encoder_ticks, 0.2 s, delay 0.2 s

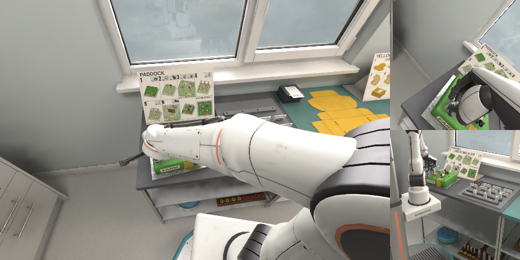R joints -55 -2 133 -51 23 56, 372 385 126, 1 0 -100, 85 53 0, 14, tips 22 46 176, 34 81 178, 8 81 178, -14 61 79, -31 60 72. Torso joints 501. Base. Camera 17 169 744, 64 9 -76, 14 -99 0
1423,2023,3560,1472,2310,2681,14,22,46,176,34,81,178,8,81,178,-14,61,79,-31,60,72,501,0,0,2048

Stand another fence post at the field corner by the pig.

1423,2012,3556,1497,2323,2648,18,22,44,177,34,84,178,8,83,178,-14,61,79,-31,60,72,501,0,0,2048
